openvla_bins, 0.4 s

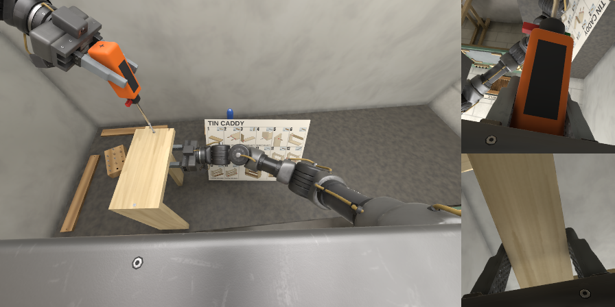R -244 10 626, -100 3 -2, 3 85 -53, 60. L -223 -170 358, 75 44 50, 14 -84 52, 42. Base. Camera 764, 0 -53 -85

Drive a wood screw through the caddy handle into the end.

128 128 128 128 128 128 115 128 132 134 128 128 128 75 128 128 128
